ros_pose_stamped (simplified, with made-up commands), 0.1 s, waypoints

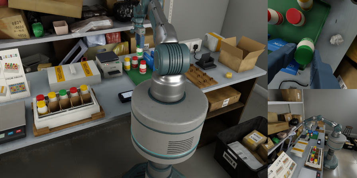R 770 -72 152, 0 0 -100, 97 26 0, 37. Base. Camera -651 340 790, 79 -21 -58, -25 -97 1
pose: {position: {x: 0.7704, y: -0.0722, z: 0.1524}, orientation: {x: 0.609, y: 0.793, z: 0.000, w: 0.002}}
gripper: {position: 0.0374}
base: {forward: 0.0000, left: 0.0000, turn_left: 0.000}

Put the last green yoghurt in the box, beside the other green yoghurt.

pose: {position: {x: 0.7584, y: -0.0596, z: 0.2040}, orientation: {x: 0.612, y: 0.791, z: -0.002, w: 0.001}}
gripper: {position: 0.0298}
base: {forward: -0.0001, left: 0.0001, turn_left: 0.000}
